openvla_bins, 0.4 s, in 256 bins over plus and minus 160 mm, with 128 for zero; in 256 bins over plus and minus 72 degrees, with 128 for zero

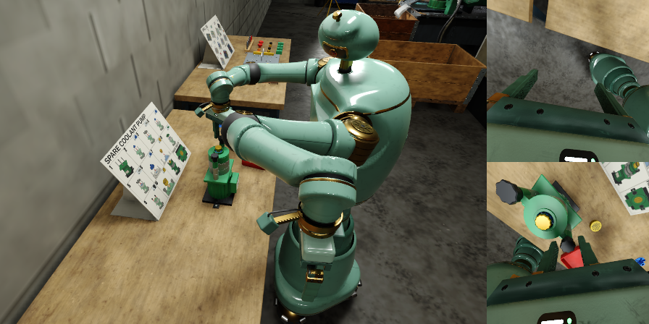R -82 -93 1095, -2 78 62, -76 -41 50, 39. L 118 194 550, -1 78 63, 10 -62 78, 110. Base. Camera 853, 2 -78 -63

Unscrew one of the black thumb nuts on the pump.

128 128 128 127 156 151 8 128 128 128 128 128 128 255 128 128 128
